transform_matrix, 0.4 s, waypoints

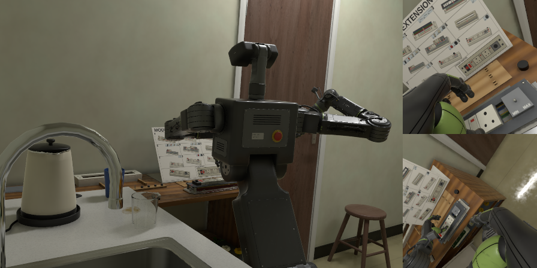R 239 -333 349, 14 95 -29, 50 -32 -81, 96, tips 15 -12 123, 21 106 124, 4 106 125, -13 107 122, -28 104 102. L 401 -80 113, 2 -1 -100, -98 -17 -2, 55, tips 15 -12 124, 24 -82 125, 6 -82 125, -10 -41 64, -22 -40 58. Base. Camera -1300 798 534, 91 -40 -14, -39 -92 6
right matrix: 0.856 0.498 0.142 0.239 0.029 -0.321 0.947 -0.333 0.517 -0.806 -0.289 0.349; gripper: 0.096; thumb: 0.015 -0.012 0.123; index: 0.021 0.106 0.124; middle: 0.004 0.106 0.125; ring: -0.013 0.107 0.122; little: -0.028 0.104 0.102
left matrix: 0.174 -0.984 0.022 0.401 -0.985 -0.174 -0.006 -0.080 0.010 -0.021 -1.000 0.113; gripper: 0.055; thumb: 0.015 -0.012 0.124; index: 0.024 -0.082 0.125; middle: 0.006 -0.082 0.125; ring: -0.010 -0.041 0.064; little: -0.022 -0.040 0.058
base: 0.000 0.000 0.000

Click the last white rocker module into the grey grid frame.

right matrix: 0.856 0.498 0.142 0.239 0.030 -0.322 0.946 -0.332 0.517 -0.805 -0.290 0.349
left matrix: 0.174 -0.984 0.023 0.402 -0.985 -0.174 -0.006 -0.080 0.010 -0.021 -1.000 0.112; gripper: 0.054; ring: -0.010 -0.041 0.065; little: -0.022 -0.040 0.059
base: 0.000 0.000 -0.022
